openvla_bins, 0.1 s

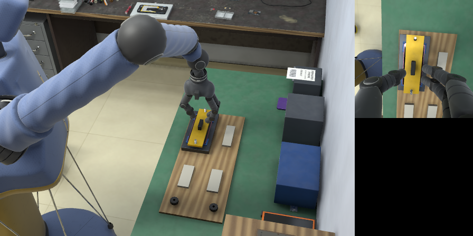R 88 -12 1800, 7 71 70, 97 11 -22, 37, tips 0 -31 177, 15 30 178, -15 29 178. Camera 2140, -5 -74 -68

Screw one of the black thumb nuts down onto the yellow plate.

128 130 126 129 130 127 63 128 128 128 128 128 128 128 128 128
